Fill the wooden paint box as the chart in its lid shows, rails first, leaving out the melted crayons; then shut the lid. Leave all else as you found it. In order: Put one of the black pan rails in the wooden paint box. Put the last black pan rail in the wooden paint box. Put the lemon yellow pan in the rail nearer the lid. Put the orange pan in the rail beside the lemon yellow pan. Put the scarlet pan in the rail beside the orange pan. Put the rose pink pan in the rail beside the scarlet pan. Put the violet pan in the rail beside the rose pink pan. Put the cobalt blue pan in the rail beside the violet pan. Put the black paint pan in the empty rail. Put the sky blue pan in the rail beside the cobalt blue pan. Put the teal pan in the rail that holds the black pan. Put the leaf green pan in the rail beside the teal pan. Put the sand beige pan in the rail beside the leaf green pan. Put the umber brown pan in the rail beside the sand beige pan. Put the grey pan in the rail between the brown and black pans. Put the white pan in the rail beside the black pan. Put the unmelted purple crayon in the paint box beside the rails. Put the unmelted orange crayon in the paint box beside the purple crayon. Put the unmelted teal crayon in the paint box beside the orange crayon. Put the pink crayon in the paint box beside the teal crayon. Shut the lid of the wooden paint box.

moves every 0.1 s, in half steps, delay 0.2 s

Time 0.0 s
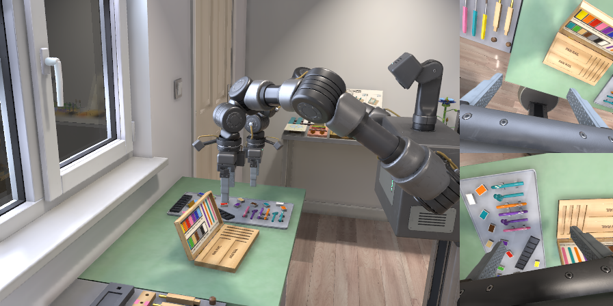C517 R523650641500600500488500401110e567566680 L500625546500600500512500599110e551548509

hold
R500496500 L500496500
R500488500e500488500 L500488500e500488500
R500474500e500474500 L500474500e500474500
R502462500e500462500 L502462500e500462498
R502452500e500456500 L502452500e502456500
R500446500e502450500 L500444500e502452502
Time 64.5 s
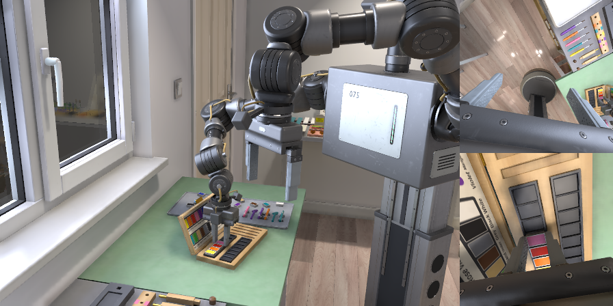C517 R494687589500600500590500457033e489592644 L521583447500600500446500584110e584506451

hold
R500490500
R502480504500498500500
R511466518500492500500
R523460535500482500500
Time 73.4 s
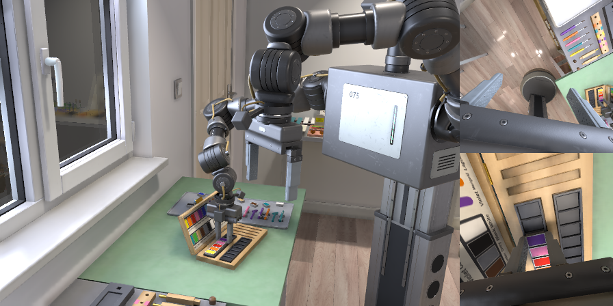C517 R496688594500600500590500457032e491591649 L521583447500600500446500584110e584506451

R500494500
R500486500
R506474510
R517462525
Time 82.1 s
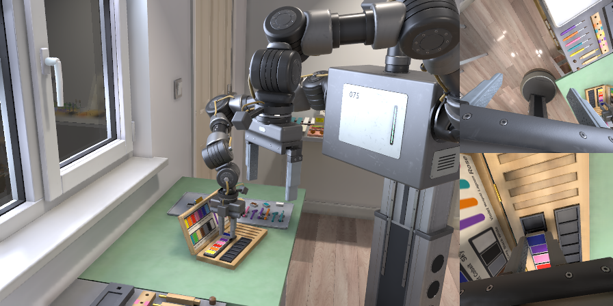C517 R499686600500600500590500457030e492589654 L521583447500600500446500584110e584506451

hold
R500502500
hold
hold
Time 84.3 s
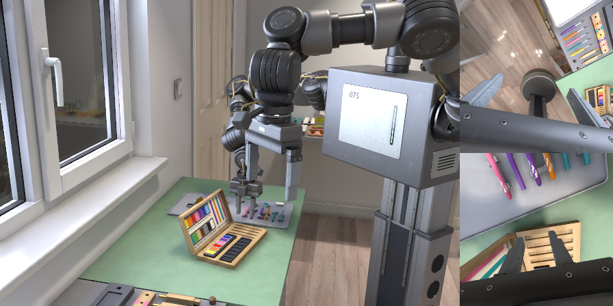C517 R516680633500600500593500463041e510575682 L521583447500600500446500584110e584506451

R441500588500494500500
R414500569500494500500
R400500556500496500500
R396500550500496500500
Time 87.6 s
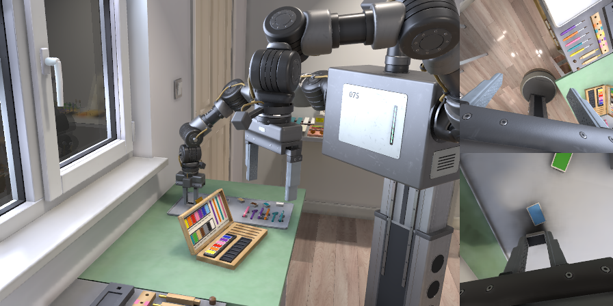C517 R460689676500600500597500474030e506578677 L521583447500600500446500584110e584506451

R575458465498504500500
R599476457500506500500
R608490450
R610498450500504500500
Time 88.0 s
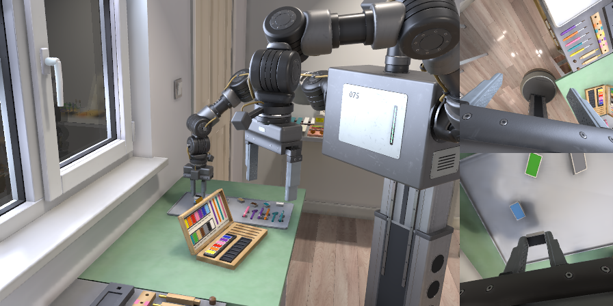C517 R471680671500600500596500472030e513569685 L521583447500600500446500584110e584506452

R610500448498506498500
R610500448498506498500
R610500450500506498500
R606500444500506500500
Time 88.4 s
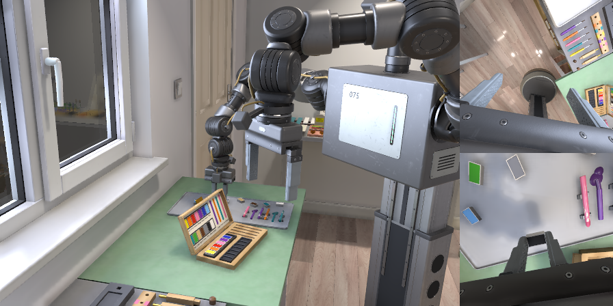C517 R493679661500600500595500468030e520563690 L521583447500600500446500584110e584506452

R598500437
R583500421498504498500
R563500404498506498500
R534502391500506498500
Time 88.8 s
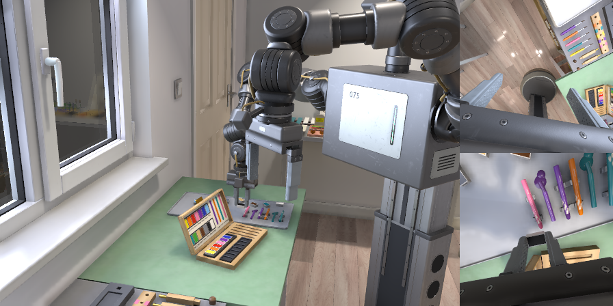C517 R514679649499600500594501465030e521562691 L521583447500600500446500584110e584506452

R506502384500504500500e427580427
R486500382500504500500e419574405
R476500383500506500500e420566395
R476500383500506500500
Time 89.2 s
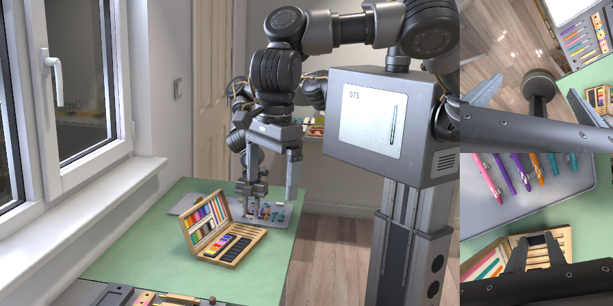C517 R519680627500600500592500462030e510575682 L521583447500600500446500584110e584506451

R476502389500506500500
R479506403
R483514419502504500500
R488520444
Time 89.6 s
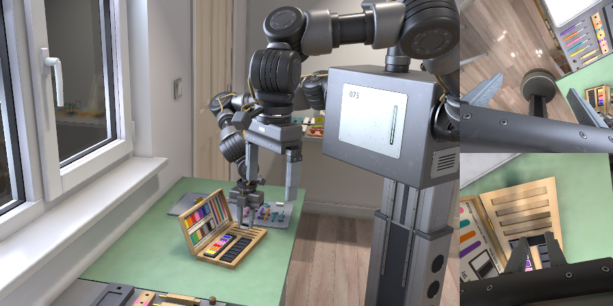C517 R514680604500600499591500458030e495587660 L521583447500600500446500584110e584506451

R493522470500502500500
R498516490
R502508498
hold
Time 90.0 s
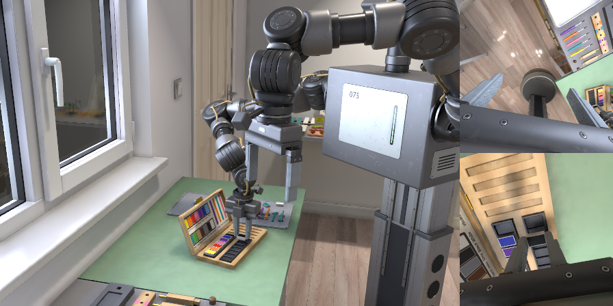C517 R512684594500600500590500457030e490593646 L521583447500600500446500584110e584506451

R500500500
hold
R500500500
R502506500
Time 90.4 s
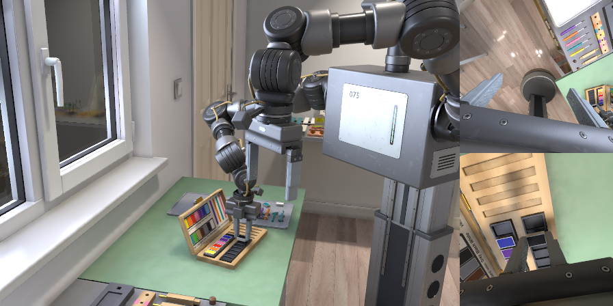C517 R512684594500600500590500457030e490594646 L521583447500600500446500584110e584506451

R502512500
R502514500
R500512500
R500508500
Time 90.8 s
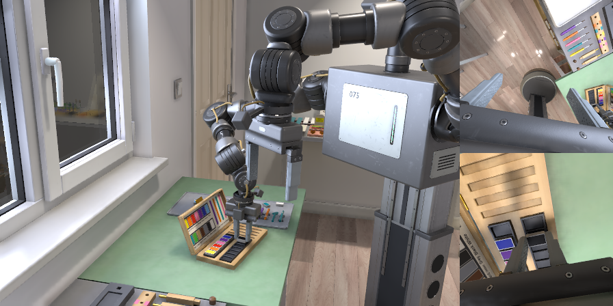C517 R512686593500600500590500457030e491594646 L521583447500600500446500584110e584506451

R500506500
R500504500
hold
hold
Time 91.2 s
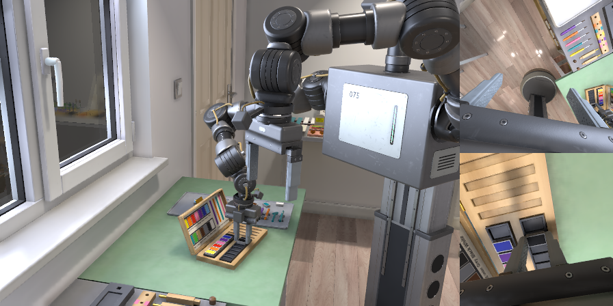C517 R512687593500600500590500457030e491595646 L521583447500600500446500584110e584506451

R500500500500500500511
hold
R500498500
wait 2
R500490500
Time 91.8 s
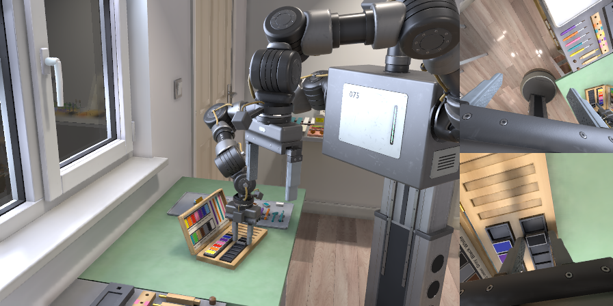C517 R512688593500600500590500457041e491596646 L521583447500600500446500584110e584506451

R502480504
R507466520500506500500
R512460544500514500500
R517468575500524500500
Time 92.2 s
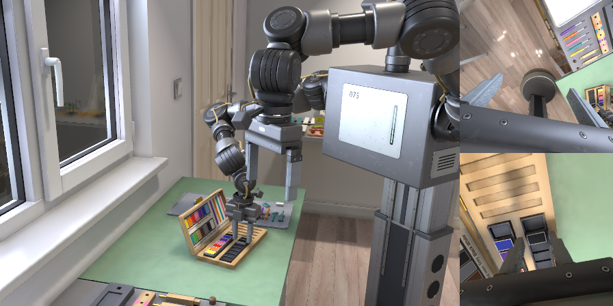C517 R512686594500600500590500457041e491595647 L521583447500600500446500584110e584506451

R523484599500530500500
R528494611500532500500
R526498613500534500500
R516500614500534500500
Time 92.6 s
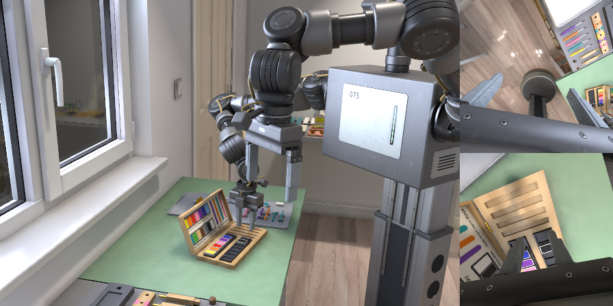C517 R515680607500600500583500444041e496588661 L521583447500600500446500584110e584506451

R502500612500534500500
R480498613500534500500
R460498607500534500500
R439500596500534500500
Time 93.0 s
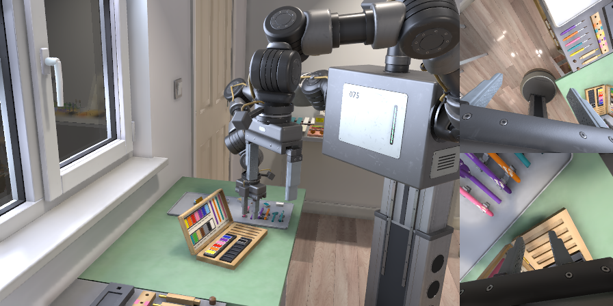C517 R519680630500600500567500426041e510575682 L521583447500600500446500584110e584506451

R425500585498534500500
R415500577498534500500
R411498573500536500500
R410500571502536500500
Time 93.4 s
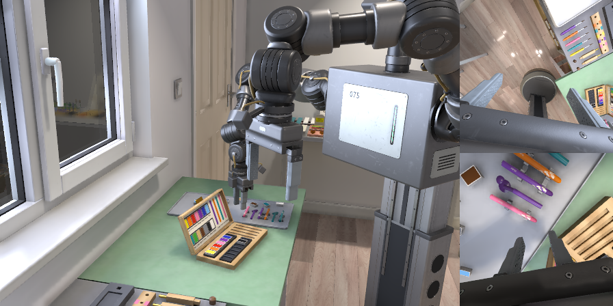C517 R508680650500600500548500412041e519563690 L521583447500600500446500584110e584506451

R410500571502534500500
R408500571500534500500
R408500571500534500500
R414504569500532500500
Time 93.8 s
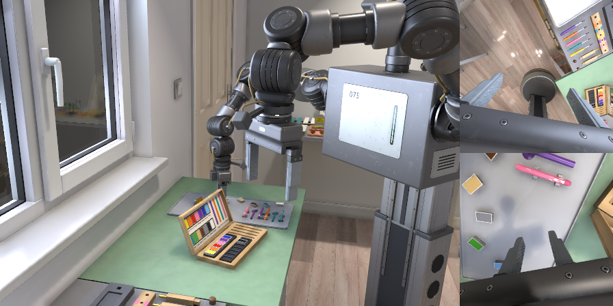C517 R490680665500600500525500403041e520562690 L521583447500600500446500584110e584506451

R420508565502530502500
R434520554502526502500
R451530538502520502500
R473532521
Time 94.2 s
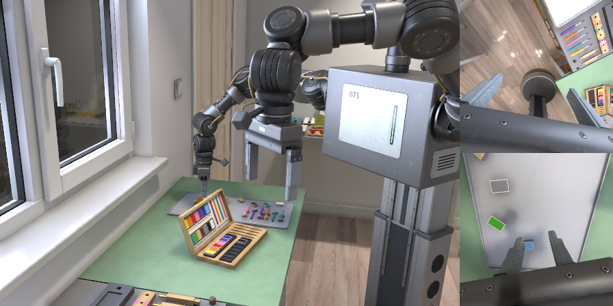C517 R472680679501600499502499400041e515567687 L521583447500600500446500584110e584506451

R488524510500504500500
R498512504
hold
R502500500
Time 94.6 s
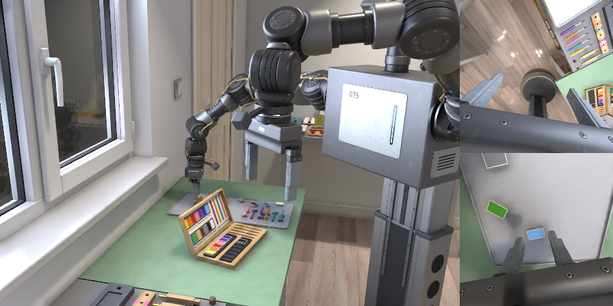C517 R465686685500600500493500400041e511574683 L520583447500600500446500584110e584506451

hold
hold
R500512500
R500524500
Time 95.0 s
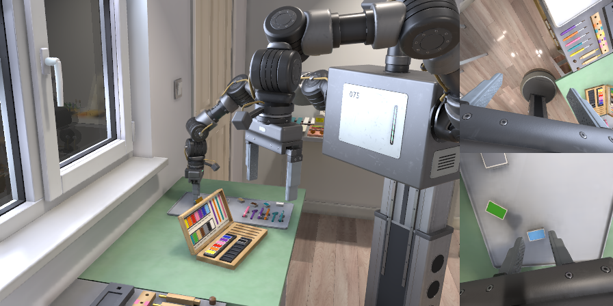C517 R465687685500600499492499400041e511574682 L521583447500600500446500584110e584506451

R500526498
R500518498
R500510500
hold
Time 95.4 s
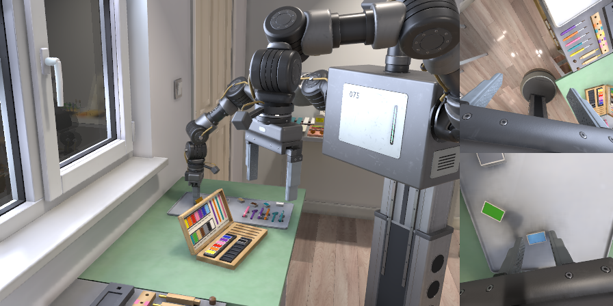C517 R465690685500600499493500400041e510577681 L521583447500600500446500584110e584506451

hold
hold
R500498500500500500487
hold
hold
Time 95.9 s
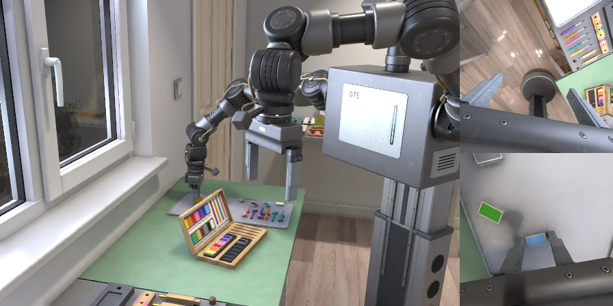C517 R465692685500600500493500400041e510578681 L521583447500600500446500584110e584506451

hold
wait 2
R500494498500500500497
R500484498
R506466496500498500500
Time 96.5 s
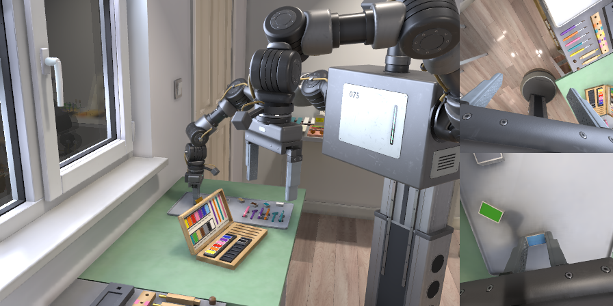C517 R465691685500600500492500400030e510578681 L521583447500600500446500584110e584506451

R518446487500494500500
R539444471500486500500
R566458450500474500500
R586476431500464500500
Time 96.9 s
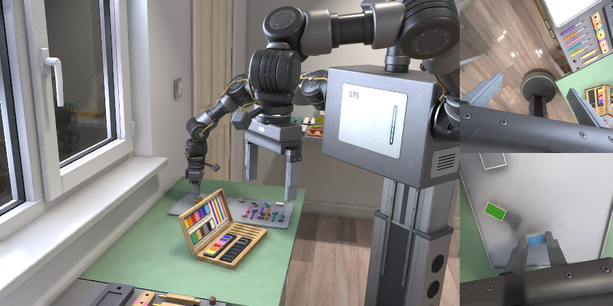C517 R466685684500600500494500400030e512572684 L520583447500600500446500584110e584506451

R593490425500462500500
R593498425500462500500
R595502425500462500500
R595502425498462500500
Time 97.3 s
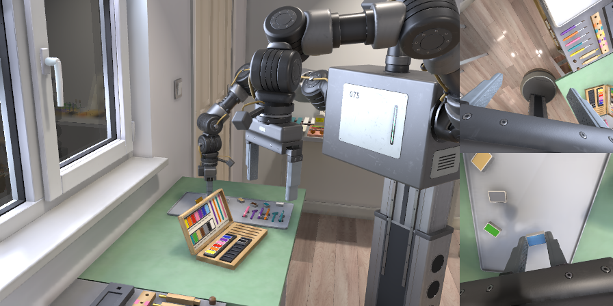C517 R482679671500600500516500401030e518563689 L521583447500600500446500584110e584506451

R595500425498462498500
R591498423500460498500
R587500417500460498500
R573500409500462500500
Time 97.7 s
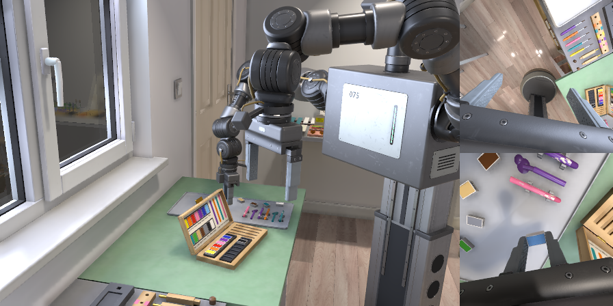C517 R501679656500600500541500409030e520561690 L521583447500600500446500584110e584506451

R548500396500462500500
R514500389500462500500
R480502387500462498500e433578428
R456502393500462498500e433564418
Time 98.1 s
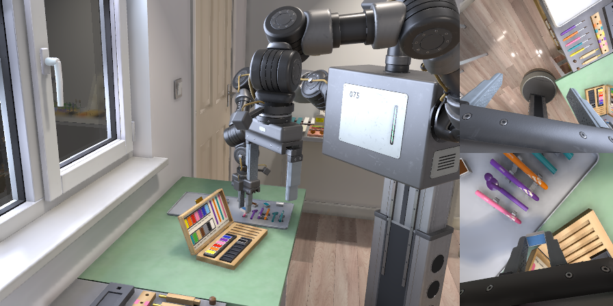C517 R515679638500600500565500424030e515570686 L521583447500600500446500584110e584506451

R442502400500462500500e437552414
R447506414500466500500
R456514432500474500500
R470520453500482500500
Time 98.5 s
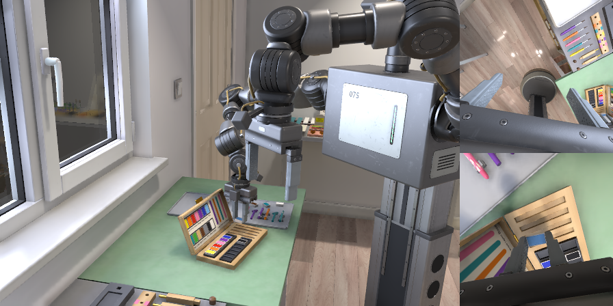C517 R508680616500600500583500444030e502583671 L521583447500600500446500584110e584506451

R483522475500490500500
R494516490
R498508498
hold
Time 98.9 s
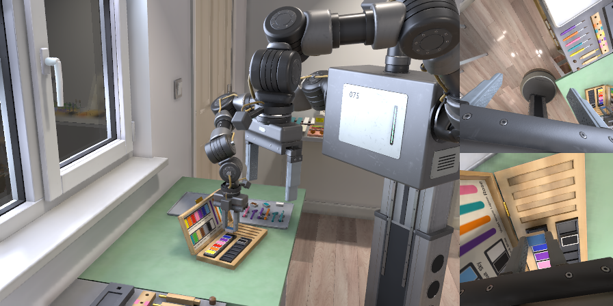C517 R501683605500600500590500457030e497589661 L521583447500600500446500584110e584506451

hold
hold
R502502498
R504506496
R504508498
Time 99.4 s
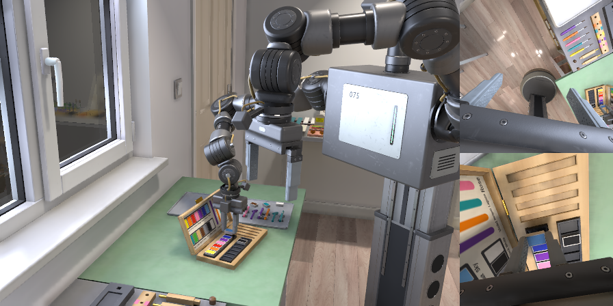C517 R501684605500600500590500457030e497590661 L521583447500600500446500584110e584506451

R502510500
R500510500
R500508498
R500508500
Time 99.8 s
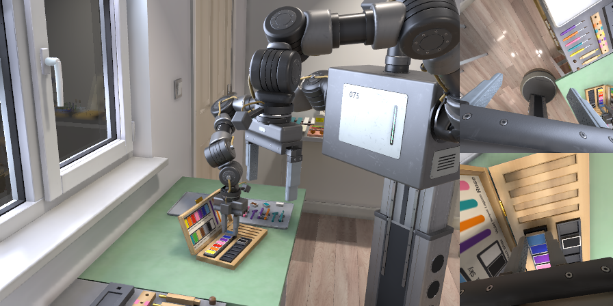C517 R501686605500600500590500457030e497591660 L521583447500600500446500584110e584506451

R500506500
hold
hold
R500500500
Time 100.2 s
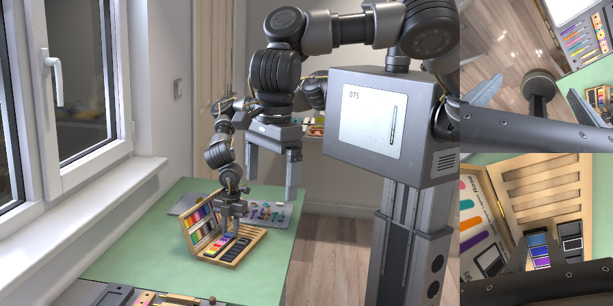C517 R501688605500600500590500457030e497592660 L521583447500600500446500584110e584506451

hold
hold
hold
R500498500500500500511
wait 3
R500498500
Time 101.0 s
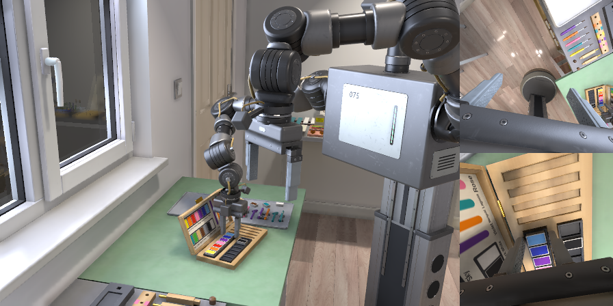C517 R501687605500600500590500457041e497592660 L521583447500600500446500584110e584506451

R500490500
R502482502
R509468516500502500500
R517460535500508500500
R530468563500514500500
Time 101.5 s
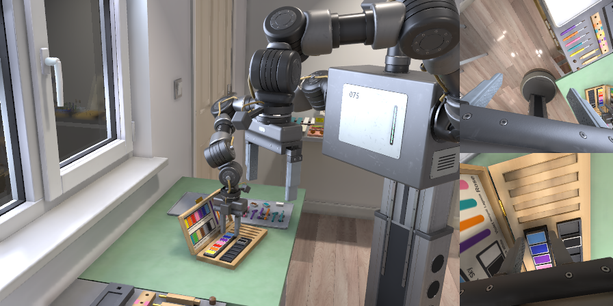C517 R501686605500600500590500456041e497591660 L521583447500600500446500584110e584506451

R541484585500518500500
R545494596500522500500
R545498596500522500500
R545498596500522500500
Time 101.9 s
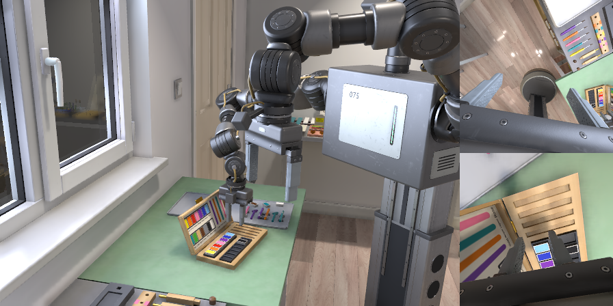C517 R507680616500600500586500449041e502584671 L521583447500600500446500584110e584506451

R545498596500522500500
R545498596500522500500
R545500596500522500500
R545500596500522500500
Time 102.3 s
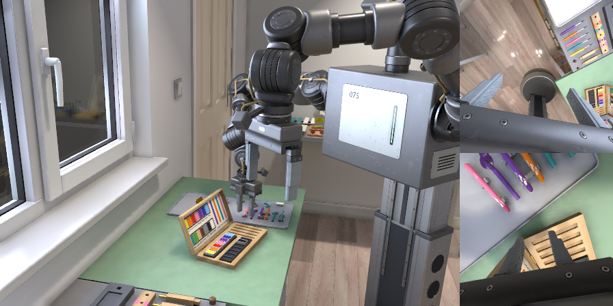C517 R516679636500600500577500436041e514571685 L521583447500600500446500584110e584506451

R545500596500522500500
R545498596498522500500
R543500595498522500500e535454517
R543504593500520500500
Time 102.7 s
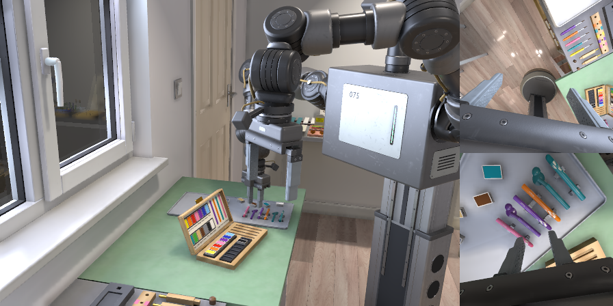C517 R526680655500600500566500425041e523558692 L521583447500600500446500584110e584506451

R539510585500520500500
R535520571500516500500
R524530549500512500500
R513530526
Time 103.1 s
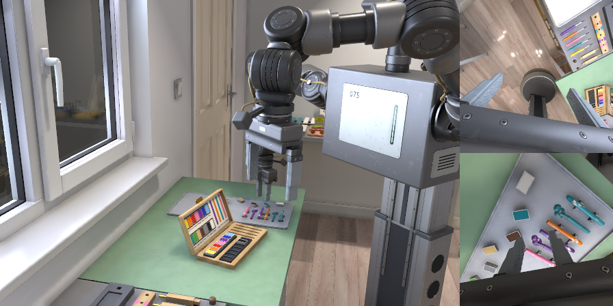C517 R534680674500600500554500416041e528551695 L521583447500600500446500584110e584506451

R504524512
R502512502
hold
hold
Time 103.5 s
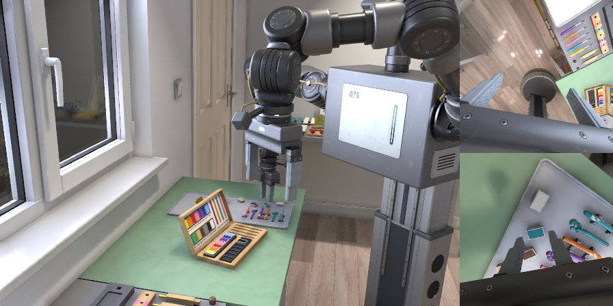C517 R538686681500600500550500413041e526555694 L521583447500600500446500584110e584506451

hold
hold
R498514502
R498526502
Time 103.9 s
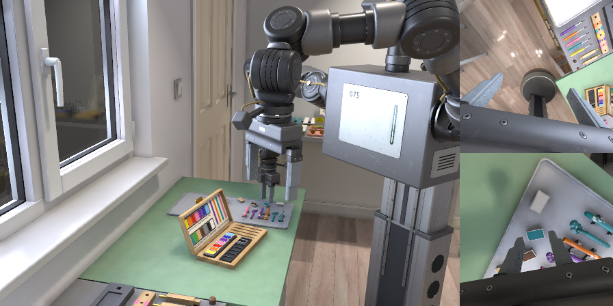C517 R538686681500600500550500413041e526556694 L521583447500600500446500584110e584506451

R500526502
R500518502
R500508500
hold
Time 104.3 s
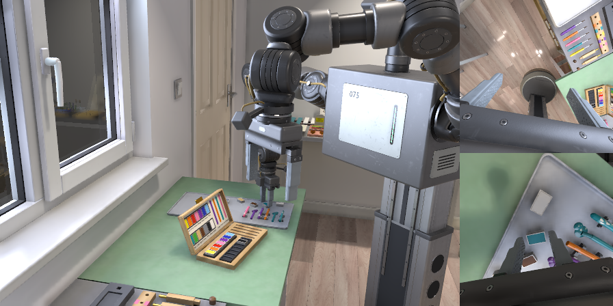C517 R538691681500600500550500413041e525559693 L521583447500600500446500584110e584506451

hold
R500500500500500500487
hold
hold
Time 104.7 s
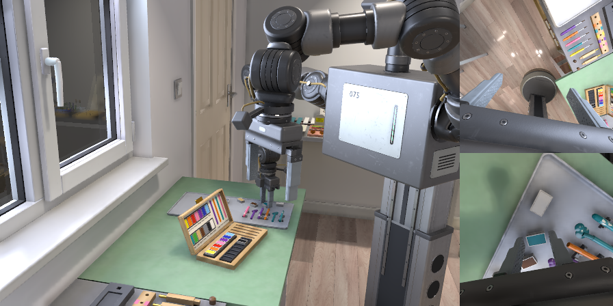C517 R538691681500600500550500413041e524561693 L521583447500600500446500584110e584506451

hold
R502498500
R502490500500500500497
R500478498
R496458488500498500500
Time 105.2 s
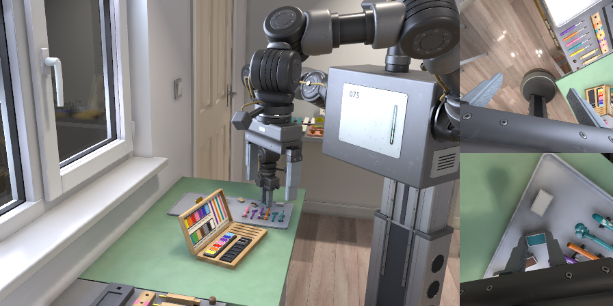C517 R538691681500600500550500413030e524561693 L521583447500600500446500584110e584506451

R491446474500496500500
R482450445500492500500
R473464417500488500500
R466482399500484500500
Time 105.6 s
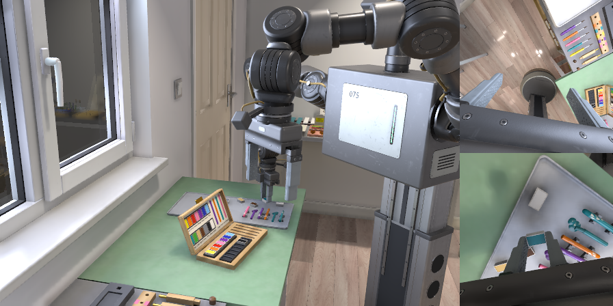C517 R537684679500600500551500414030e527553694 L521583447500600500446500584110e584506451

R464494397500484500500
R464500395498484500500
R466500395500484500500
R466500395500484500500
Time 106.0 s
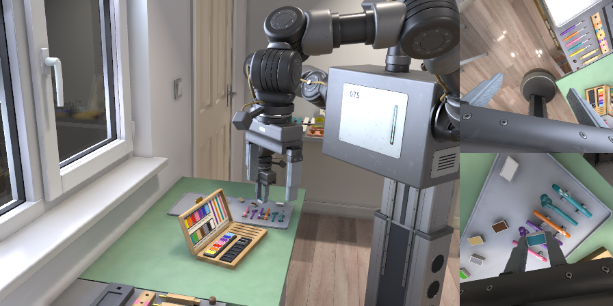C517 R531679661500600500559500419030e525554693 L521583447500600500446500584110e584506451

R466500395500484500500
R466500393500484500500
R464502395500484500500
R464502395502484500500e431578420
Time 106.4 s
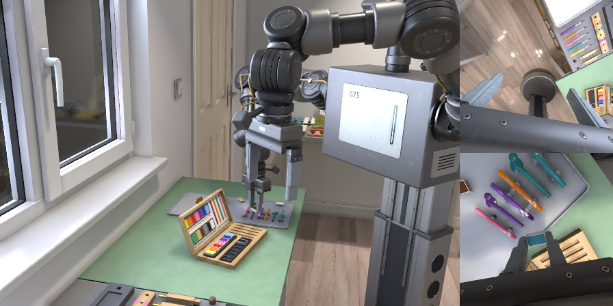C517 R524679640500600499568500427030e517568688 L521583447500600500446500584110e584506451

R466500395502484500500e429568410
R466500395502484500500
R466500397500484500500
R468500395500484500500e438528392
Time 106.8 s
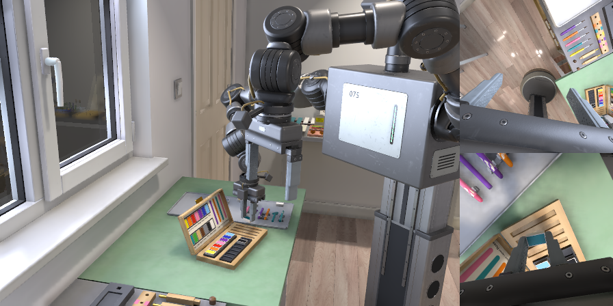C517 R516679618500600499576500435030e504584673 L521583447500600500446500584110e584506451

R466500395500484500500e436504382
R466500397502484500500e438486378
R466500395500486500500e450480382
R466500399500486500500e460480391
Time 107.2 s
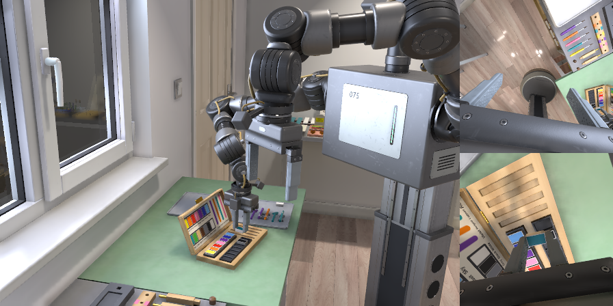C517 R509680597500600500583500444030e491590651 L521583447500600500446500584110e584506451

R469504403500486500500
R473510421500486500500
R480518439500490500500
R489520464
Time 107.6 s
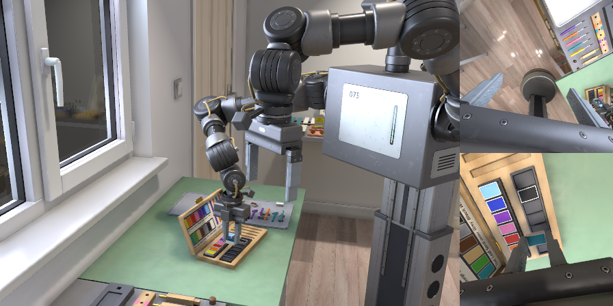C517 R502680576500600500588500452030e482587629 L521583447500600500446500584110e584506451

R495518482498498502500
R498512494
hold
hold
